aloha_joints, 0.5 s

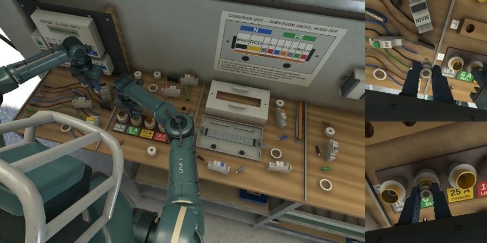R joints 84 -12 -98 50 -91 81 -118, 505 105 64, 1 0 -100, 0 -100 0, 20. L joints 99 45 -100 82 97 -87 37, 535 269 168, 0 0 -100, 1 -100 0, 20. Torso joints 379. Base. Camera 26 -244 943, 49 14 -86, 25 -97 -1
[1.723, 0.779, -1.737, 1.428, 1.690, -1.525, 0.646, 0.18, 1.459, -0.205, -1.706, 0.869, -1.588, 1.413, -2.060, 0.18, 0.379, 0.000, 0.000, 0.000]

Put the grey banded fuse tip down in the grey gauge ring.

[1.723, 0.779, -1.737, 1.428, 1.690, -1.525, 0.646, 0.00, 1.459, -0.206, -1.706, 0.864, -1.588, 1.413, -2.064, 0.32, 0.379, 0.000, 0.000, 0.000]
